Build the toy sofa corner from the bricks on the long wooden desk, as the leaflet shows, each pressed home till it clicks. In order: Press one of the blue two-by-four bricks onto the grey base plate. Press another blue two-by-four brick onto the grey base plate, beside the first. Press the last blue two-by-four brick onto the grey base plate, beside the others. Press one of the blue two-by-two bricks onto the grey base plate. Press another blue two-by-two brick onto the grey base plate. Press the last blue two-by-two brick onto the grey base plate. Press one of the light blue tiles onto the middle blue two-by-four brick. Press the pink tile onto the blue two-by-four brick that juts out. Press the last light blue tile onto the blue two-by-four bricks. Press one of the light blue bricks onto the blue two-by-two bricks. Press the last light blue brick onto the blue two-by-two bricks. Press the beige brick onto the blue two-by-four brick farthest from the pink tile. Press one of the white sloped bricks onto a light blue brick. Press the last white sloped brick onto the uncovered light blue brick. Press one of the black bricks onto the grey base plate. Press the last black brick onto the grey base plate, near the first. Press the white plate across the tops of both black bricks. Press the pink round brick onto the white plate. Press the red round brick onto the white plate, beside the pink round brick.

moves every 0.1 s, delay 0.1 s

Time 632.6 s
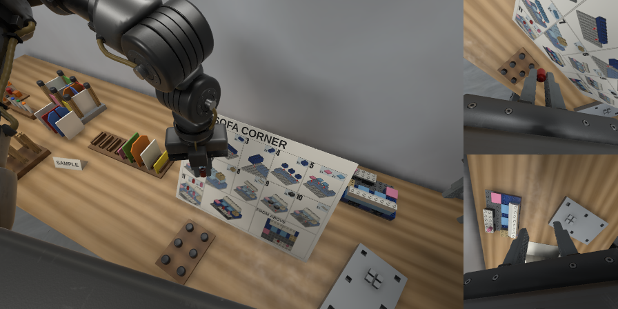C552 R611602297500600500497500400042e648516252 L486605317500600500600500506015e435511338 E515552

L544521456500525500500
L538520460500522499500
L533518464499519499500
L524513473499514499500
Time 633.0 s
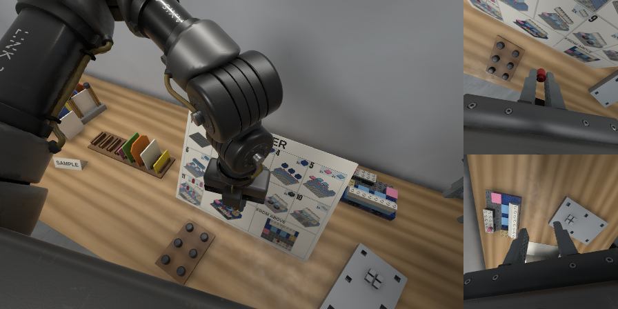C552 R611602297500600500497500400042e647516252 L504612300499600501596501472015e464516336 E515552

L516509482500510500500
L507505491
hold
hold
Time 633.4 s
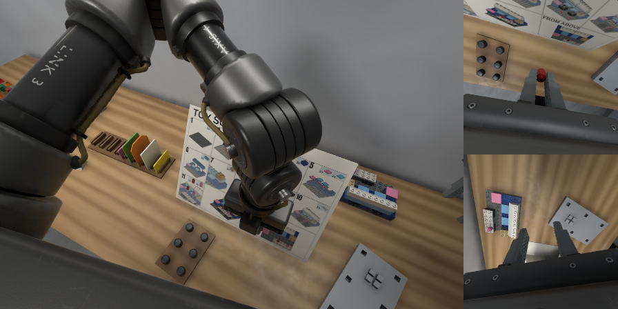C552 R611602297500600500497500400042e647516252 L512617292499600500591501458015e477520333 E515552

hold
hold
hold
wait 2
L499500501 B500500497
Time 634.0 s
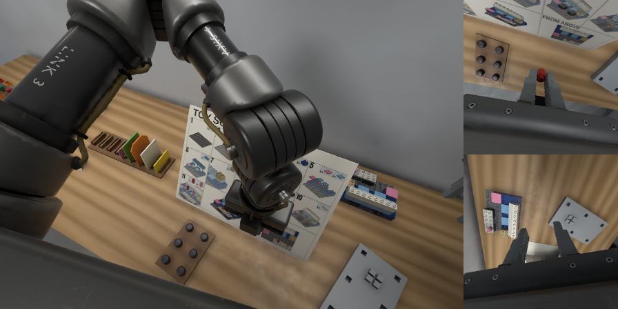C552 R611602297500600500497500400042e648516252 L512617292499600500591501458015e477520333 E515552

B500500489
B500500476
R501500499 L501500499 B500500462
R502500498 Le500498500 B500500451
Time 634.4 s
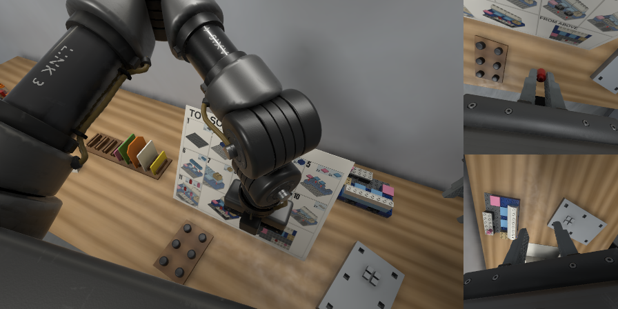C552 R611601297500600500497500400042e648516251 L512617292500600500591500458015e477520333 E515552

L502499499500501500500 B500500441
B500500432
R500500499 L500500499 B500500425
L500500499 B500500422
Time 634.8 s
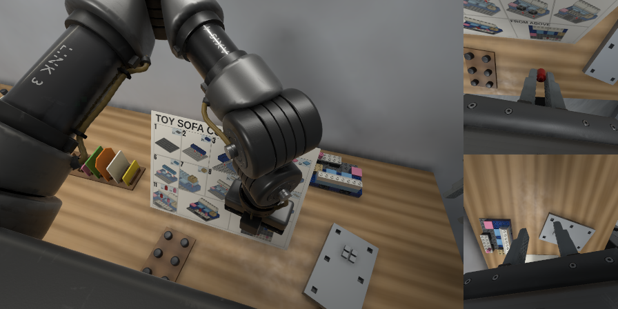C552 R611601297500600500497500400042e648516251 L512617292500600500590500457015e477519333 E515552

B500500420
B500500419
B500500421
R499499499 B500500426
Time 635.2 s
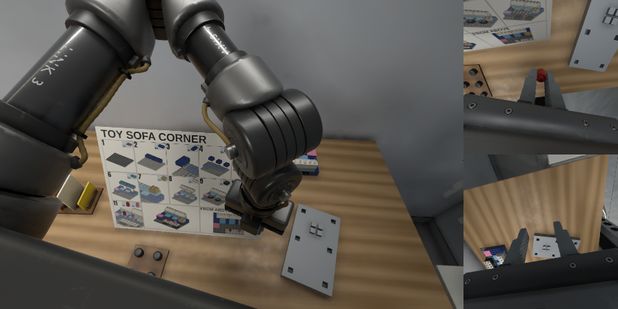C552 R611602297500600500497500400042e648516251 L512617292500600500590500457015e477519333 E515552

B500500432
B500500440
R499500501 B500500450
L499500500 B500500462
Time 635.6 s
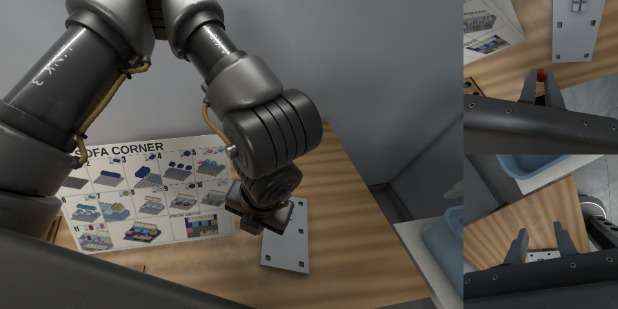C552 R611602297500600500497500400042e648516251 L512617292500600500590500457015e477519333 E515552

B500500474
R499499501 B500500487
R498499502 L498500501
hold
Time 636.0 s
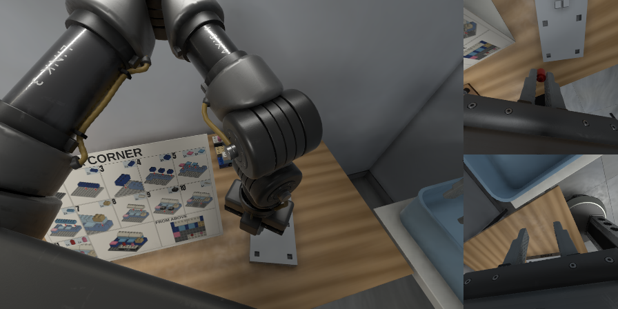C552 R611602297500600500497500400042e648516252 L512617292500600500590501457015e477519333 E515552

hold
hold
L500500499500499500500
hold
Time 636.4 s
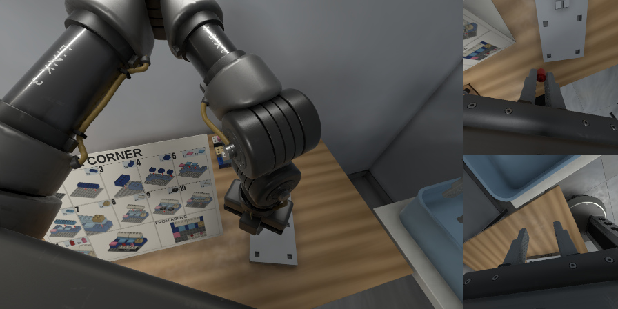C552 R611601297500600500497500400042e648516252 L511617292500600500590500457015e477519333 E515552

hold
hold
L502503508500495500500
L504507518500488500500
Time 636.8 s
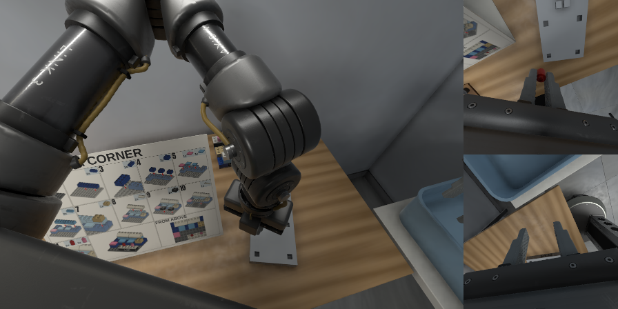C552 R611601297500600500497500400042e648516252 L511617292500600500591500458015e477519333 E515552

L507511531500480500500
L508515540500474500500
L509516545500471500500
L508515547501469500500
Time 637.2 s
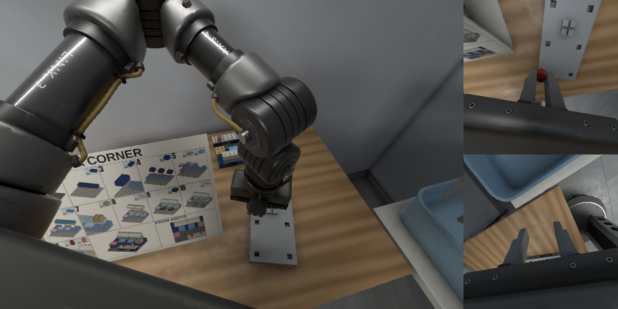C552 R611601297500600500497500400042e648516252 L514622305499600500599501487015e472524337 E515552

L507512547501469499500
L504511548501468499500e485510507
L502508549501468500500
L499505549500468500500
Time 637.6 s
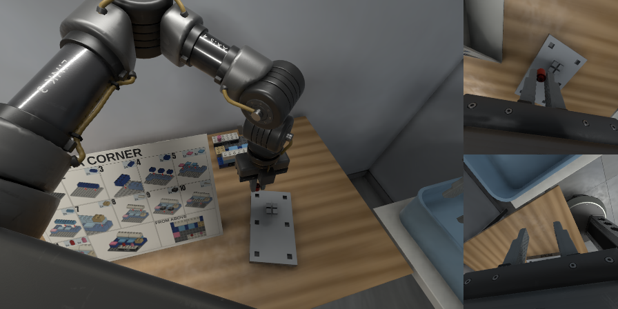C552 R611601297500600500497500400042e648516252 L516627324500600500595500530015e465530341 E515552

L497503549500468500500
L495502549501468500500
L493503548501468500500
L491504548501468499500
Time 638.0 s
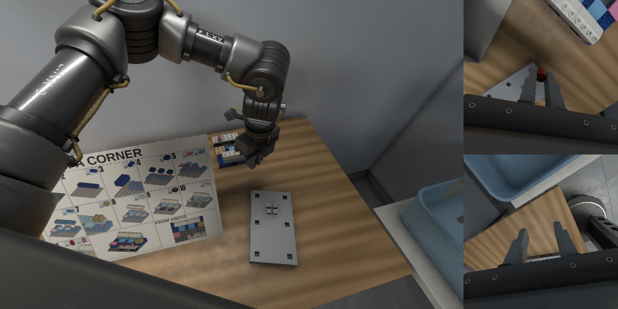C552 R611601297500600500497500400042e648516252 L515628344499600500573501568015e460533342 E515552

L489506547501468500500
L487508547501468500500
L485511546500468500500
L483512546500469500500
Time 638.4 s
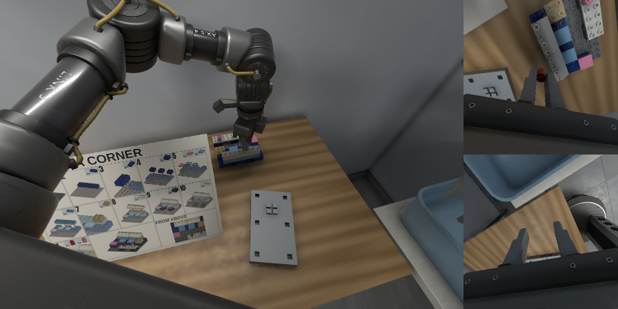C552 R611601297500600500497500400042e648516252 L510631363500600500536500593015e457538344 E515552

L482514544501469500500
L482516543501470500500
L484519539501473500500
L487520533501477500500
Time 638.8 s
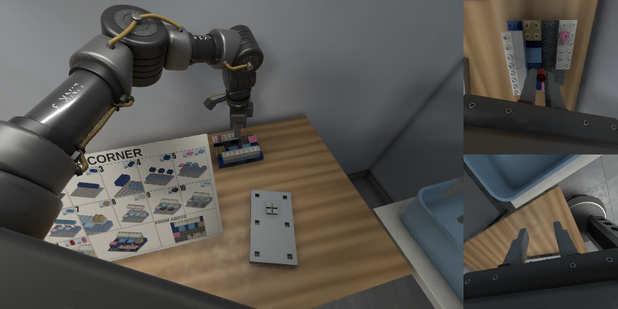C552 R611601297500600500497500400042e648516252 L503637380500600499493501600015e458546344 E515552

L492519521501485500500
L496518510501493500500
L498512503
L500504501
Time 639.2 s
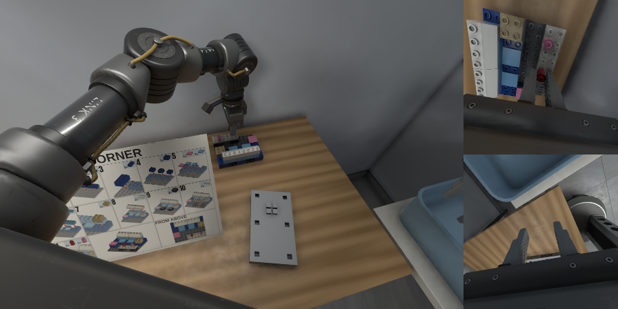C552 R611602297500600500497500400042e647516252 L500645388500600500475500597015e463554343 E515552

L501500500500500500500
hold
hold
hold
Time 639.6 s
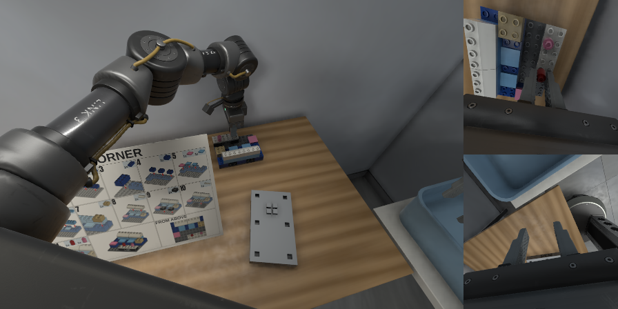C552 R611601297500600500497500400042e648516252 L500645388500600500475500597015e464555343 E515552

L500503500
L500506500
L500507499
L500505500
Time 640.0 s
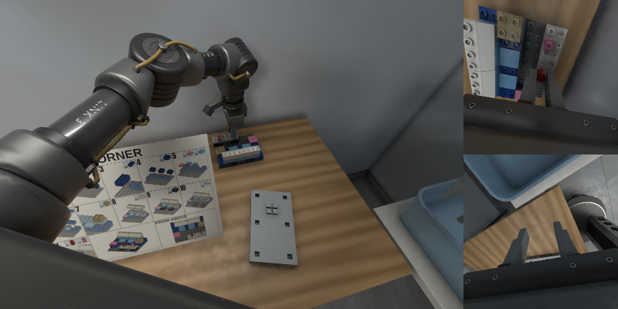C552 R611601297500600500497500400042e648516252 L500647388500600500475500597015e465556342 E515552

L500504500
L500504500
L500504500
L500504500
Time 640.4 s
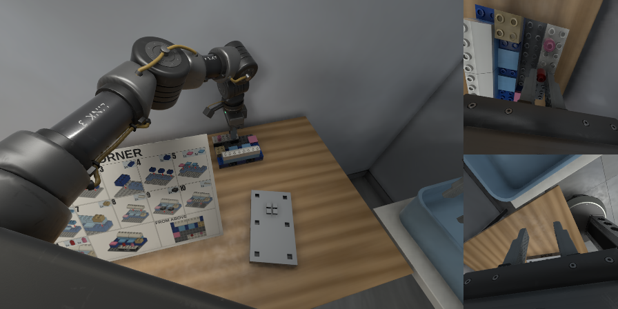C552 R611601297500600500497500400042e648516252 L500648388500600500475500597015e465557342 E515552

L500504500
L500504500
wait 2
L500501500
L500500500500500500511
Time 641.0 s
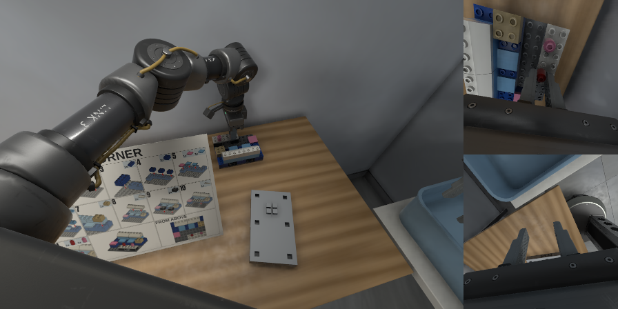C552 R611601297500600500497500400042e648516252 L500649388500600500475500597015e466558342 E515552

hold
hold
hold
L500498500
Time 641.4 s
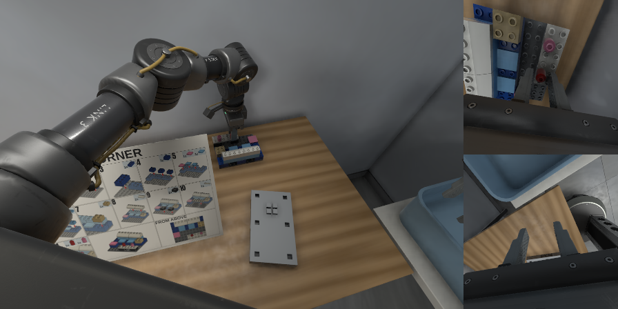C552 R611601297500600500497500400042e648516252 L500649388500600500475500597026e466558342 E515552

L500490500
L499480499e492482504
L495467498e484472507
L490457496e476466507
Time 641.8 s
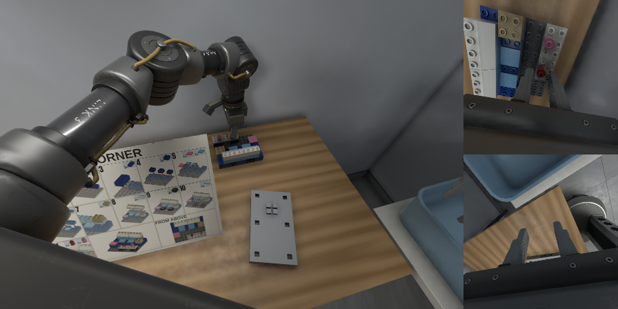C552 R611602297500600500497500400042e648516252 L500644388500600500475500597026e464555342 E515552

L485451494e471459505
L481452492499500500540e469458503
L480456492499500500540e471460500
L482461493500500500540e476464498
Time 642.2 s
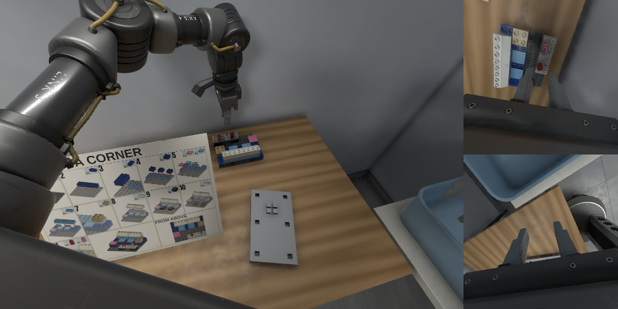C552 R611601297500600500497500400042e648516252 L494625385500600500475500597034e453539345 E515552

L486472494500500500529e483473497
L490480496
L495490497499500500500
hold
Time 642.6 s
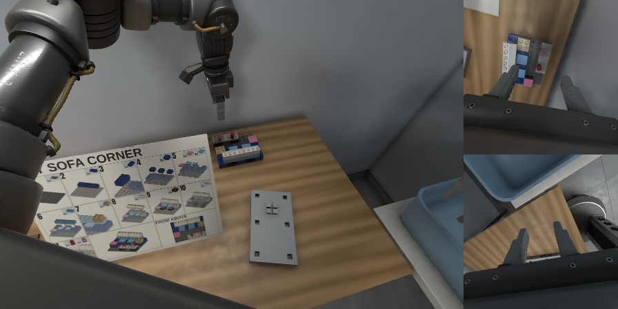C552 R611601297500600500497500400042e648516252 L489614383500600501475500597070e445528344 E515552

hold
hold
hold
hold
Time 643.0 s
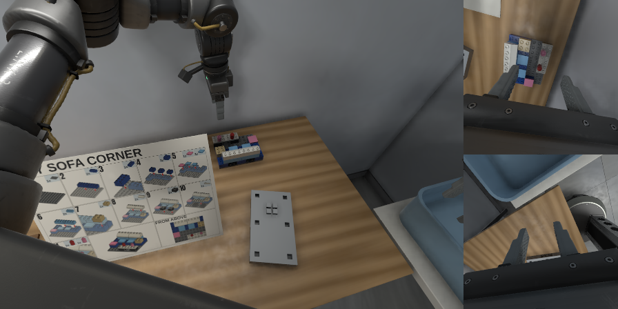C552 R611601297500600500497500400042e648516252 L489614383500600500475500597070e444527343 E515552

hold
hold
hold
hold
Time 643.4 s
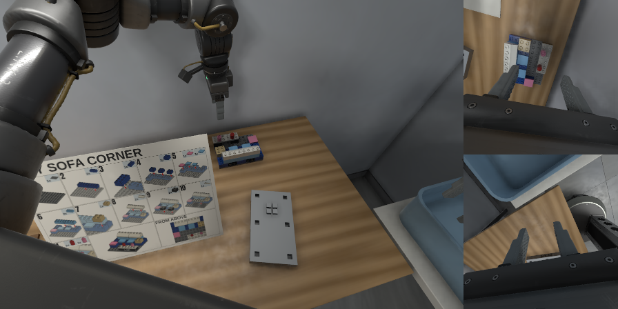C552 R611601297500600500497500400042e648516252 L489614383500600500475500597070e444527343 E515552

hold
hold
hold
hold
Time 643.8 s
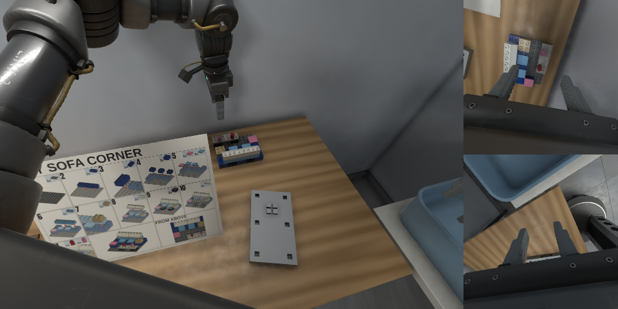C552 R611601297500600500497500400042e648516252 L489614383500600500475500597070e444527343 E515552

done
